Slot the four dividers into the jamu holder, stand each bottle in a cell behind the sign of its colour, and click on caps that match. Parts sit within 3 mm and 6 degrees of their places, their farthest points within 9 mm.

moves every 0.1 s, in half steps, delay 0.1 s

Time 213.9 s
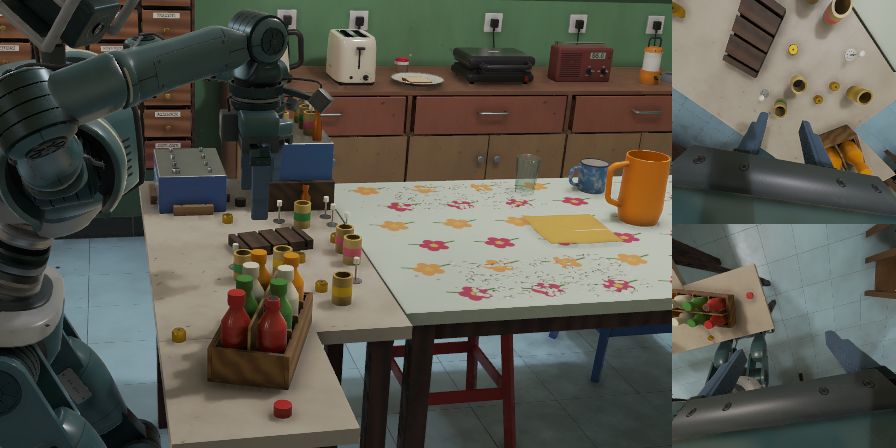C521 R476604546500600500519500402110e418566503 L469653727500600500568500427044e400599757

R501504497500502500500
R500508491503506501500
R500514487504512500500
R503520483506516499500
R502528481509518500500e492532482
R502536481510522502500
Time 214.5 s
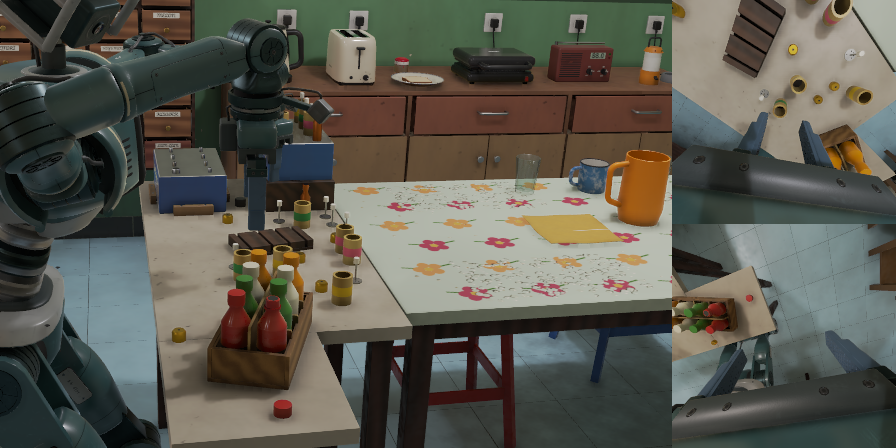C521 R476607544500600503511503401110e417570500 L469652727500600500568500427044e400599757

R504542485510524502500
R508548488511524504500
R508554494511524506500e508560483
R509560505511522506500e515568484
R512564516512520508500e524570489
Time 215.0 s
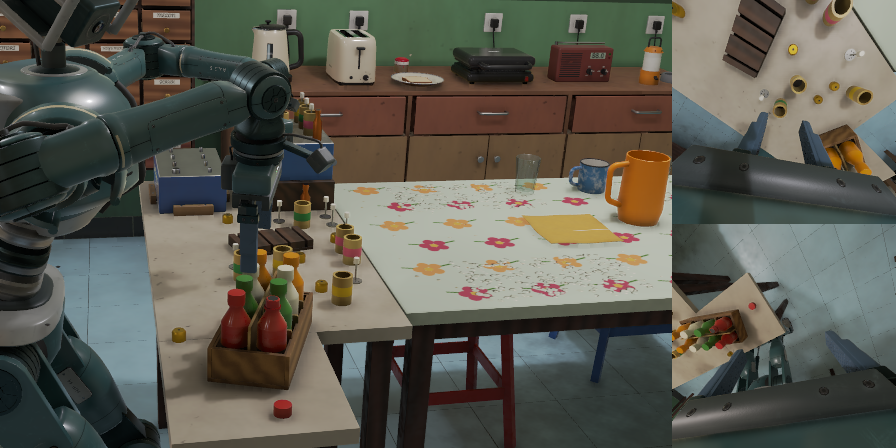C521 R477619540499599513489513402110e416584495 L469653727500600500568500427044e400599757

R513562529510518508500e531564495
R514562540508516507500e541564499
R516560550506514508500
R517554560503510507500e556556512
R515550566501506506500e561546518
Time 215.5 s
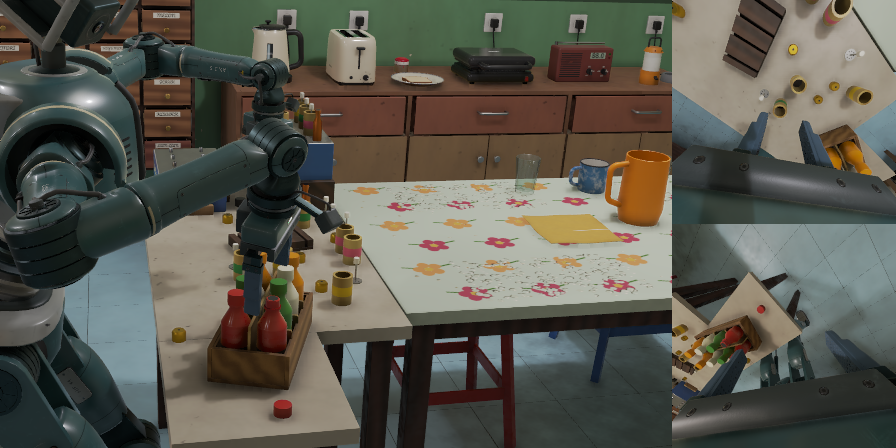C521 R482636549494597523471520406110e426602494 L469653727500600500568500427044e400599757

R513544571498504505500e561532522
R511536572495502503500e564522528
R510530568491500500500e563516532
R508526565488498499500e562506533
R505522557488498497500e559494537
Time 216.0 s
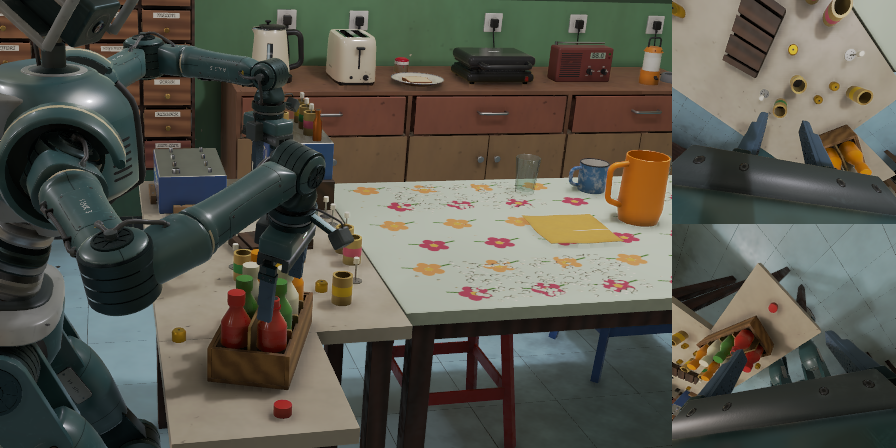C521 R485648568491598519467515407110e443611501 L469652727500600500568500427044e400599757

R506518550489498494500e552488536
R504514542489498494500e543488531
R503510536489498494500e538488529
R502508528489498494500e531486525
R501506522490498493500e526482523
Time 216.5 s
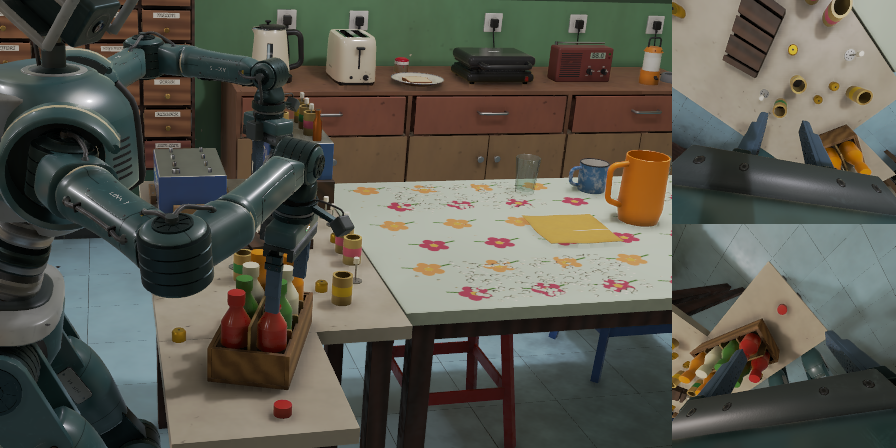C521 R487652581495600507470505405110e457608510 L469652727500600500568500427044e400598757

R503504516493500494500e520484519
R502502510496500495500e512488512
R500502504497500497500e507494506
hold
R500500500
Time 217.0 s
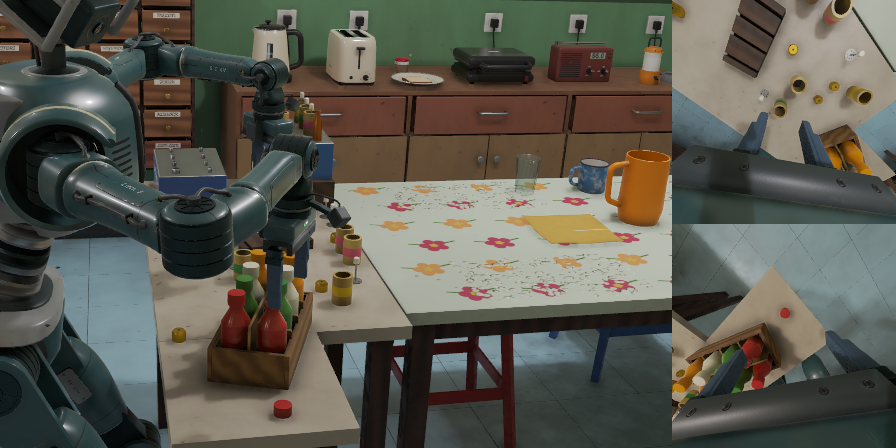C521 R487654585500600500470500405110e462605515 L469653727500600500568500427044e400599757

hold
hold
R500510500500500500460
R500524500500500500460
R500546500500500500460
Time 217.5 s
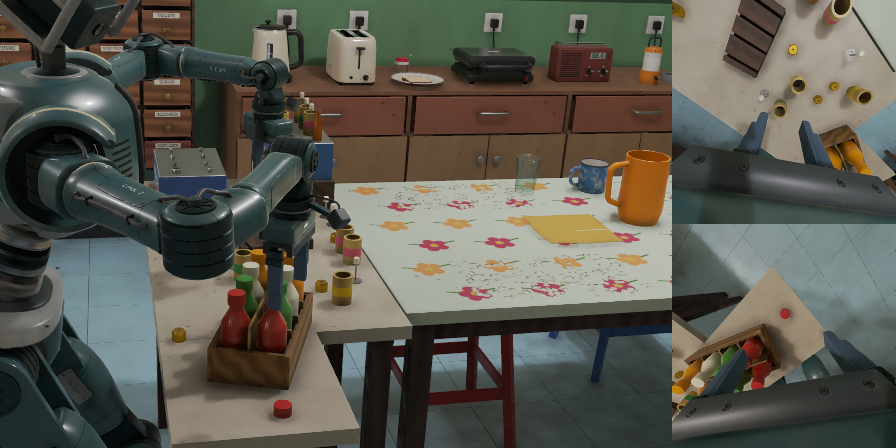C521 R488655585500600500470500405101e462605515 L469652727500600500568500427044e400599757

R500568500500500500460
R498584501500500500460
R498594501502500499465
R500596500
R500596500
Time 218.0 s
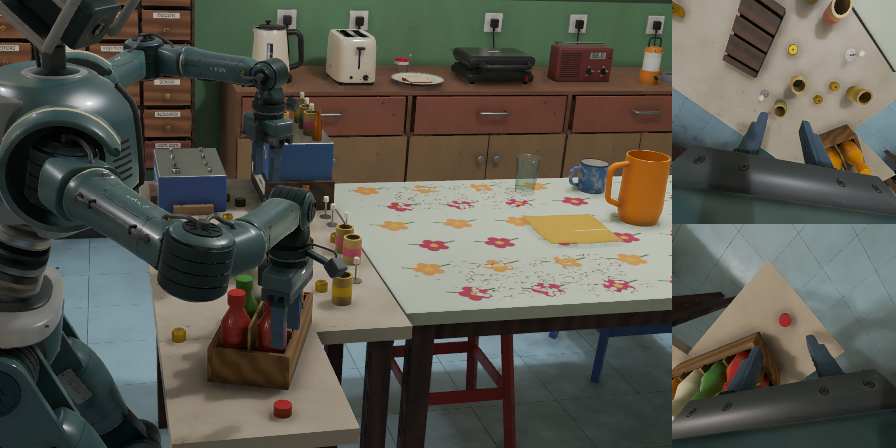C521 R488679585500600500470500405051e461615515 L469652727500600500568500427044e400599757

R498588501
R498574501500500500500
R500552500
R500532500
R500514500
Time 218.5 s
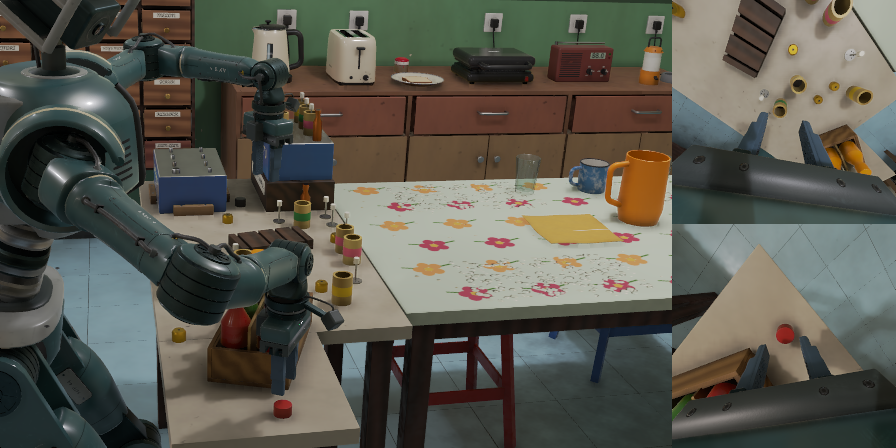C521 R488696585500600500470500405043e462621517 L469652727500600500568500427044e400599757

hold
hold
R500510500
R499522498
R497534499
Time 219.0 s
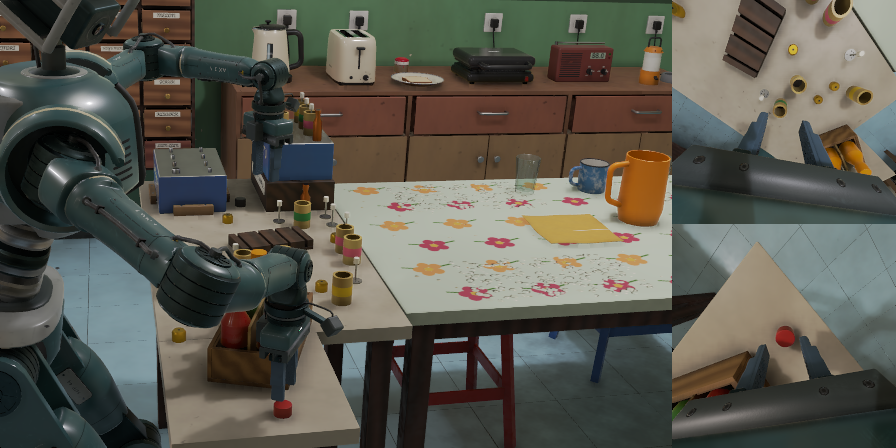C521 R487699585500600500470500405043e462622518 L469652727500600500568500427044e400599757

R499538498e502508508
R499532498
R500522500
R498512501
R500504500
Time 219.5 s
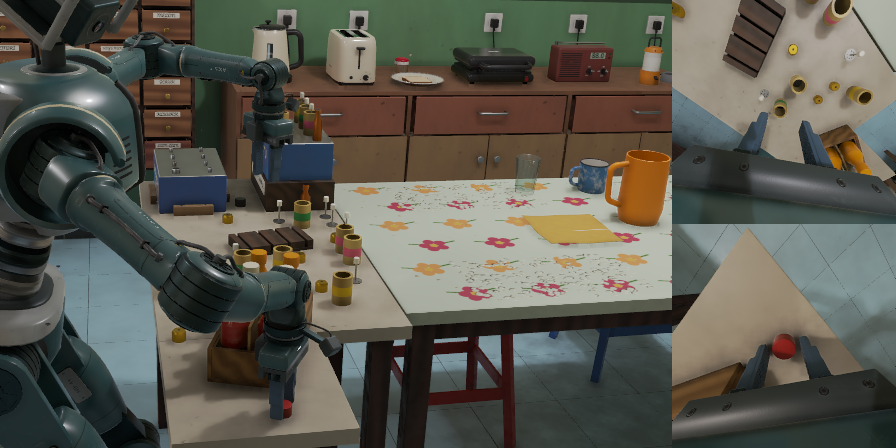C521 R487707584500600500470500405043e462625519 L469653727500600500568500427044e400599757

hold
R500500500500500500460
R500500500500500500460
R500500500500500500462
hold
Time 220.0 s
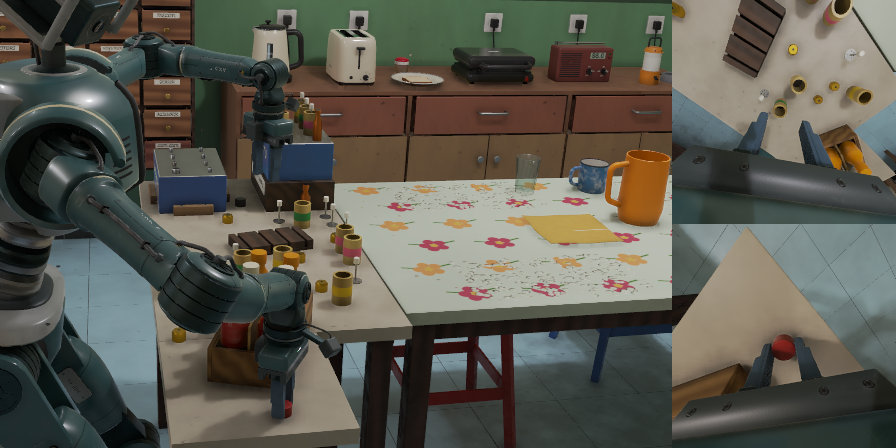C521 R487707584500600500470500405030e462625519 L469653727500600500568500427044e400599757

hold
hold
R500486500
R500470500
R502444499
R502420499
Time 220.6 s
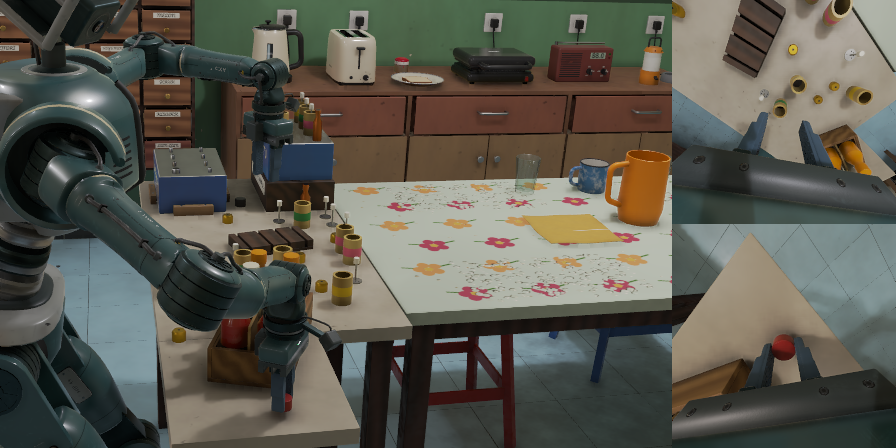C521 R487703584500600500470500405029e462624519 L469652727500600500568500427044e400599757

R500406500
R499400507
R495404527
R491414548
R487424568e545476550
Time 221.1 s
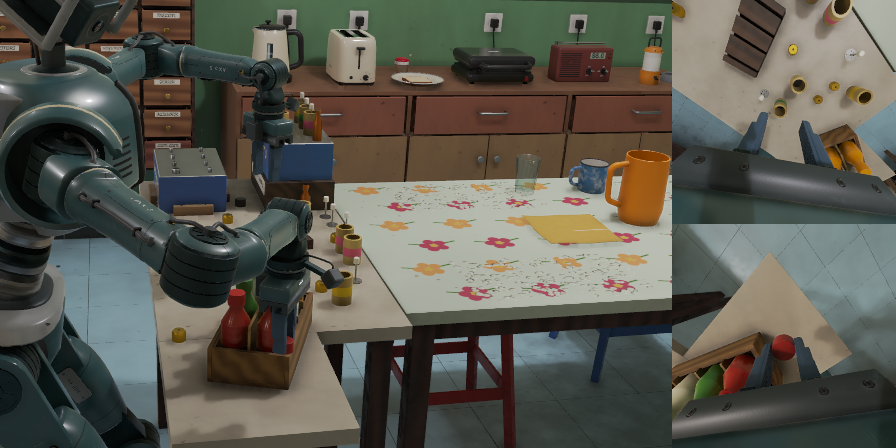C521 R487677588500600500470500405029e462615517 L469652727500600500568500427044e400599757

R486432579e552474564
R486440584
R484450580
R486472566
R491494548
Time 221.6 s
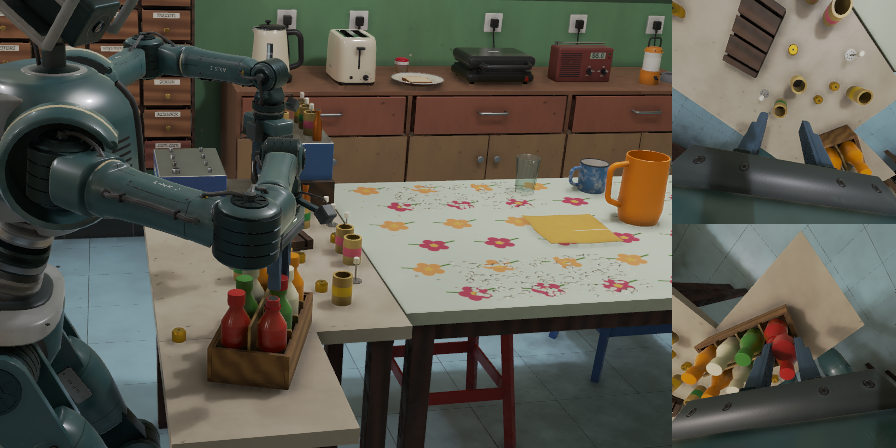C521 R483660610501600500470500405029e475609533 L469653727500600500568500427044e400599757

R495514527
R498524510
hold
R502506499
hold
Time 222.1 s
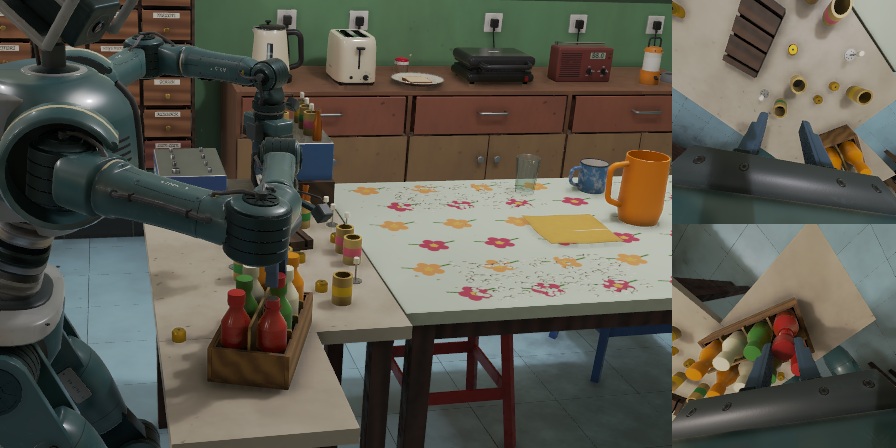C521 R482663615500600500470500405029e478611540 L469652727500600500568500427044e400599757

hold
R495510498
R491520500
R493524499
R496522500
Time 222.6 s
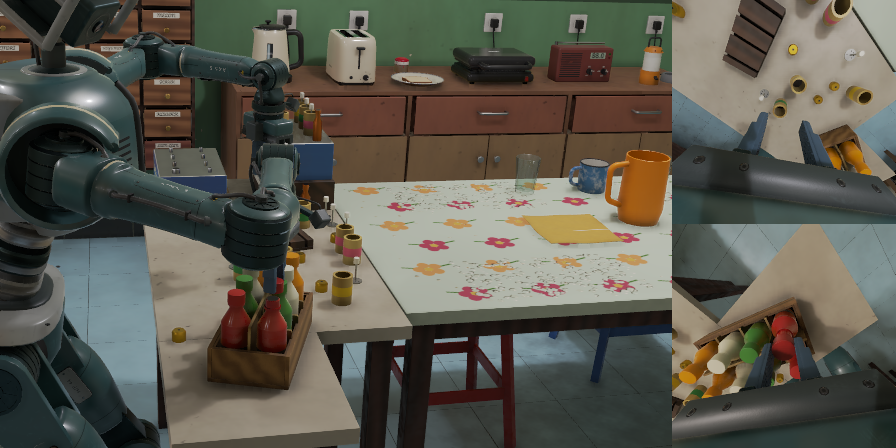C521 R481667614500600500470500405029e477613540 L469652727500600500568500427044e400599757

R497520499
R500520500
R500520500
R500520500
R500512500
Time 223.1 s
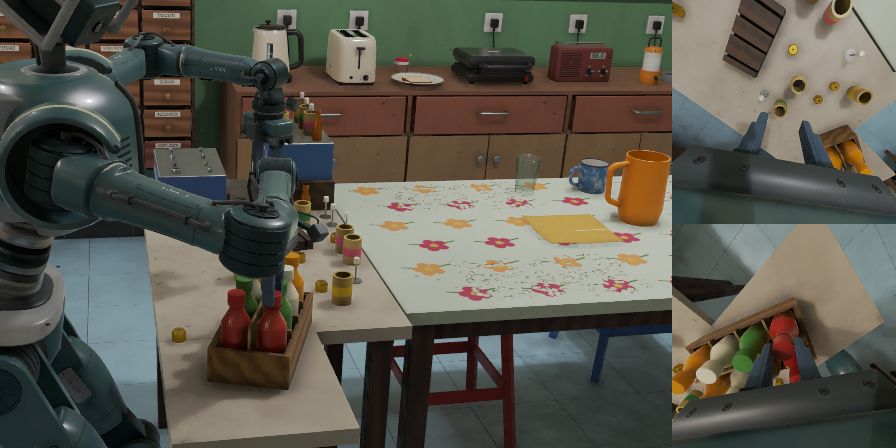C521 R480672614500600500470500405029e477615540 L469653727500600500568500427044e400599757

hold
hold
R500510500
R500516500
R499522498
R499528498
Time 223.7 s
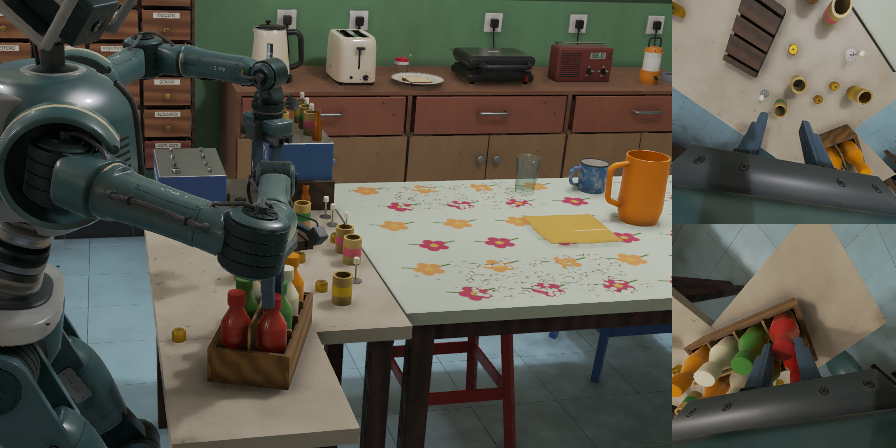C521 R481673615501600500470500405029e477616540 L469652727500600500568500427044e400599757

hold
R499526498499500503500
R499516498
R499506498
R499504498
hold
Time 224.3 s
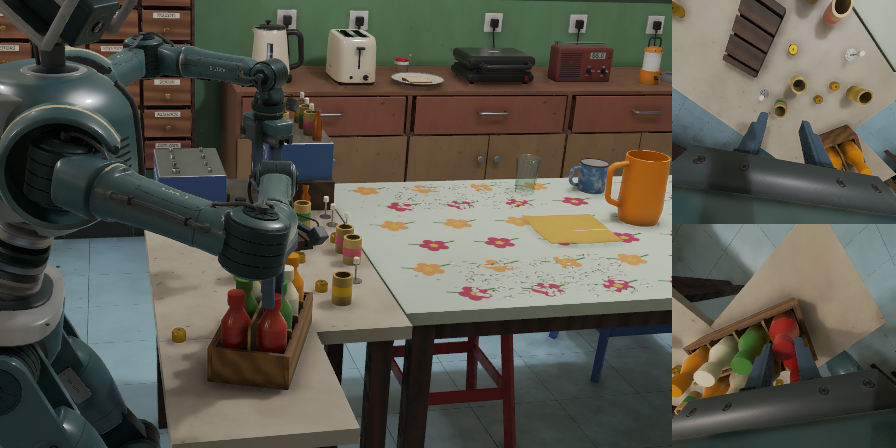C521 R481673614500600500470500405029e477616540 L469653727500600500568500427044e400599757

hold
hold
R499500498
R499496498
R500492500
R501490502
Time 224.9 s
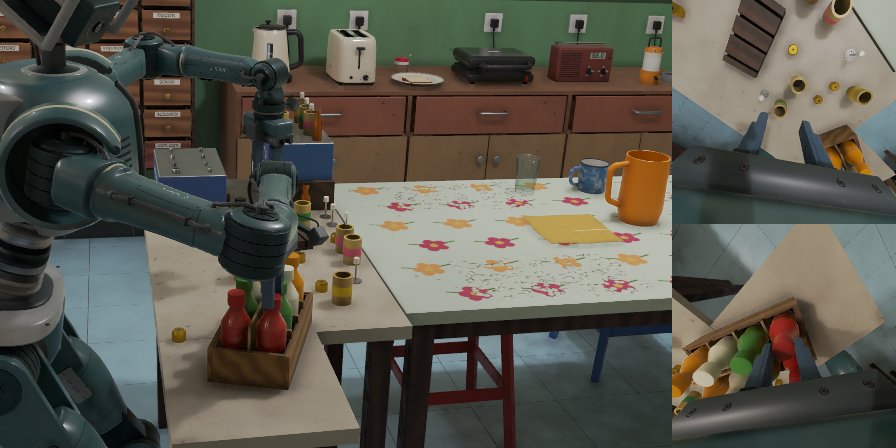C521 R480673614500600500470500405029e477616539 L469652727500600500568500427044e400599757

R501492502
R500496500
hold
hold
R500504500
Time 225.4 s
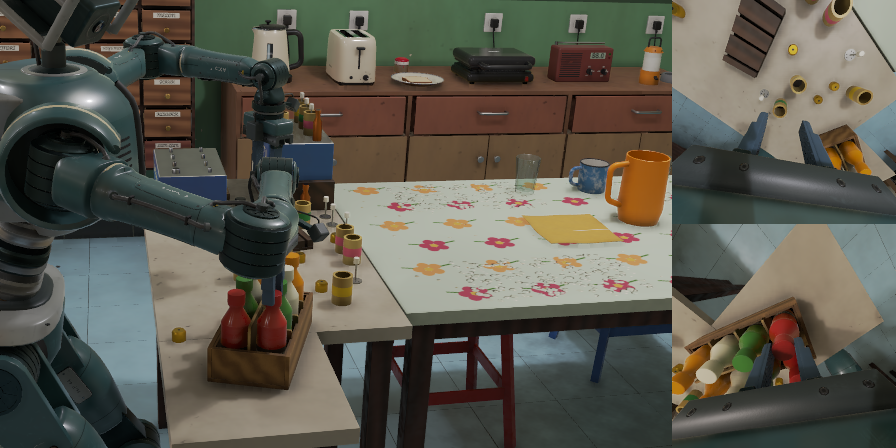C521 R481671614500600500470500405029e477615540 L469652727500600500568500427044e400599757

R500506500
R500508500
R500506500
R500504500
hold
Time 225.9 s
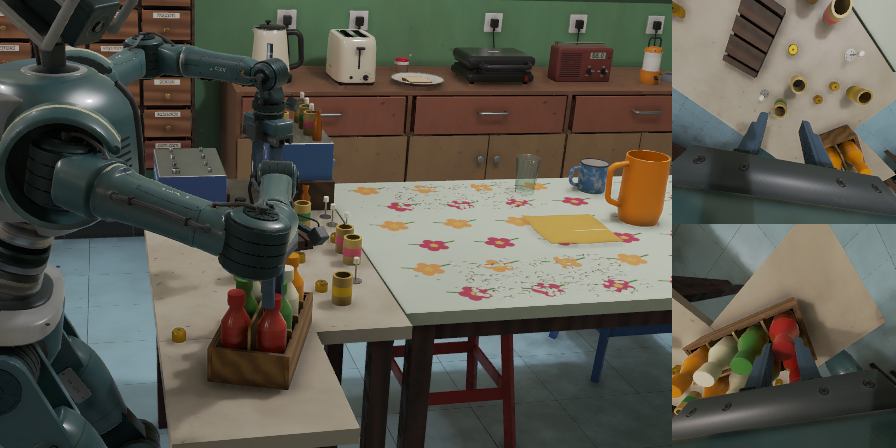C521 R481673614500600500470500405029e477616540 L469652727500600500568500427044e400599757

hold
R500502500500500500512
hold
hold
hold
R500494500
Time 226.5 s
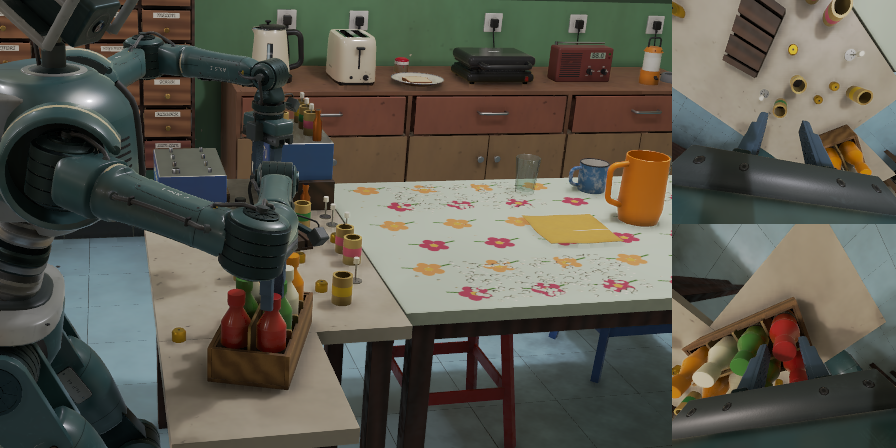C521 R481673614500600500470500405041e477616540 L469653727500600500568500427044e400599757

R500484500
R498468501
R495448503
R486432509
R469424519
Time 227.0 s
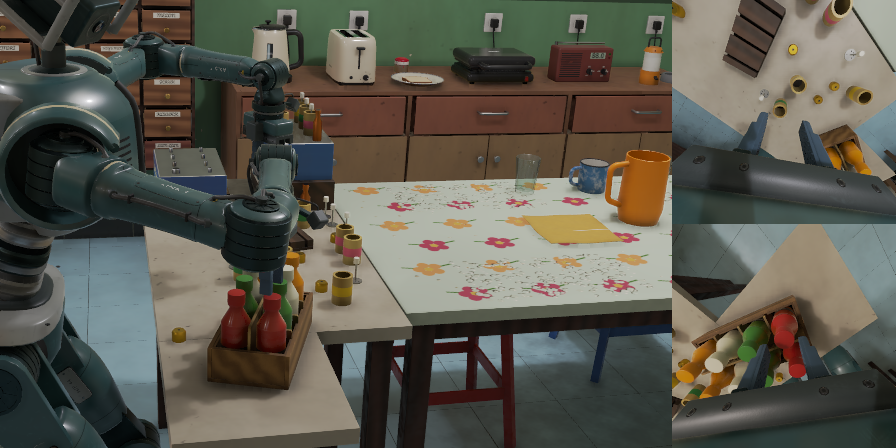C521 R480664615500600500470500405041e477613540 L469652727500600500568500427044e400599757

R453426526e514458531
R443430533
R437438536500500500539
R434446537
R439456535
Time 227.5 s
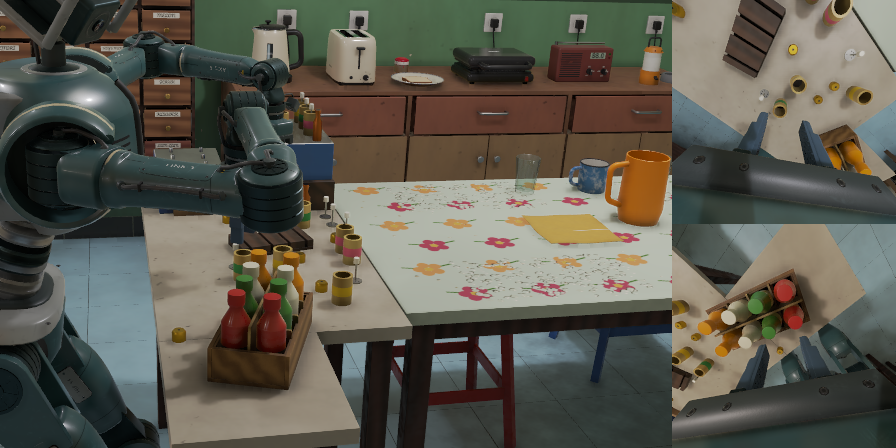C521 R465645623501600500470500405048e481602549 L469653727500600500568500427044e400598757

R447472529
R462490522
R479506512
R491512504
R496508502
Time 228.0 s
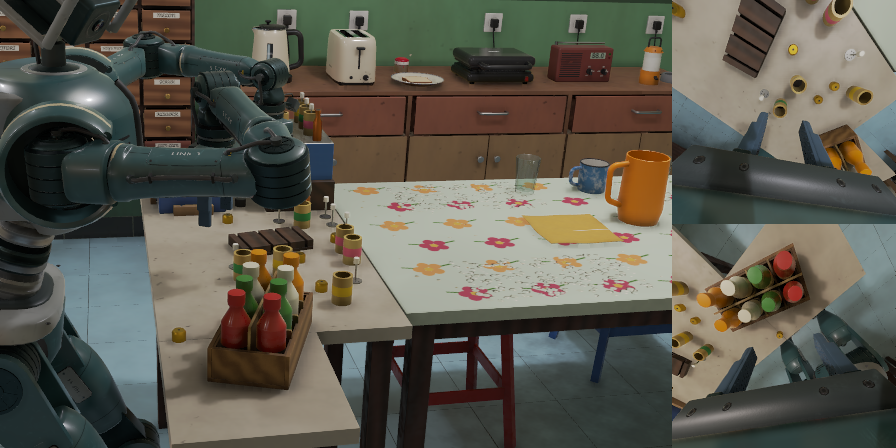C521 R455641629501600500470500405080e483598561 L469653727500600500568500427044e400598757

hold
hold
hold
hold
hold
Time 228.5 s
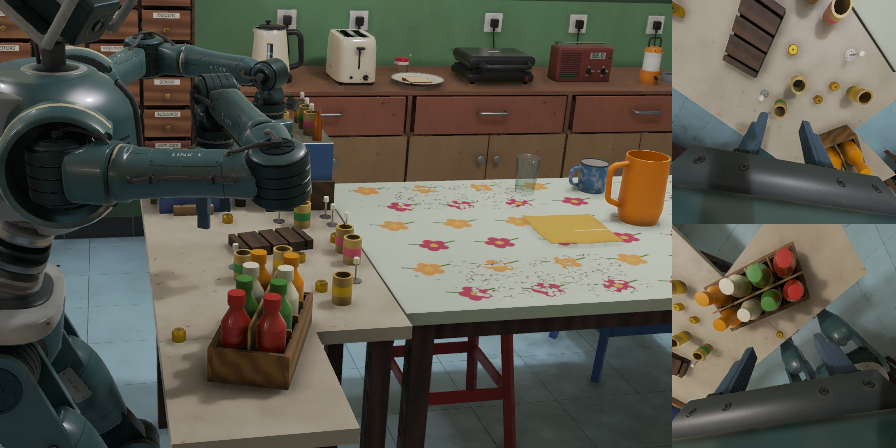C521 R454641629501600500470500405080e483598561 L469652727500600500568500427044e400598757

hold
hold
hold
hold
hold
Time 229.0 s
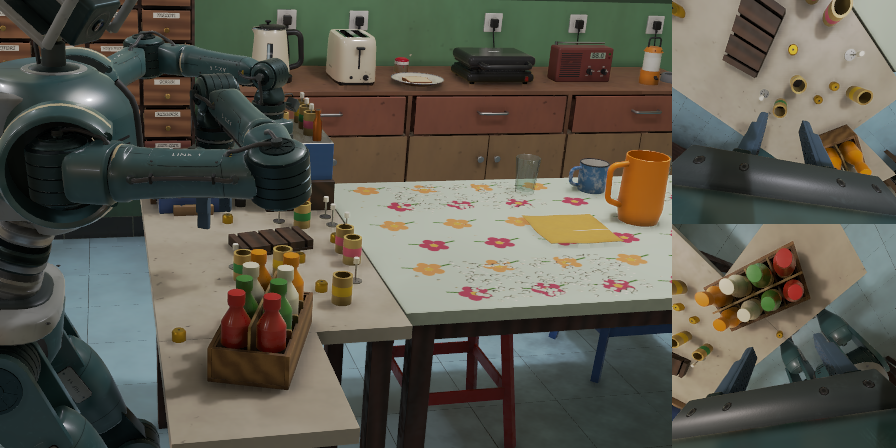C521 R454641629501600500470500405080e483598561 L469652727500600500568500427044e400598757

done
